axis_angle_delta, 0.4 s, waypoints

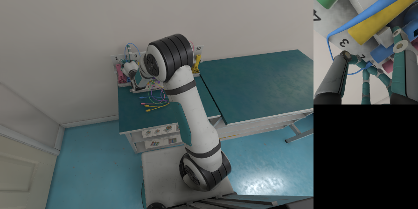R 766 251 200, 96 25 -9, -25 97 5, 9, tips 0 -12 132, 93 -31 143, 6 11 133, -7 11 132, -89 -29 145. Base. Head -10 56. Camera 12 176 756, 55 -10 -83, -17 -99 0

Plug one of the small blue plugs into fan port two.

position: 0.4 0.1 -0.2; rotation: 0.35 -0.92 0.19 0.5; gripper: 0.0; thumb: 0.0 1.2 -0.9; index: -0.4 0.2 0.2; middle: -0.5 -0.9 -0.8; ring: 0.6 -1.1 -0.9
base: 0.0 -0.1 0.0
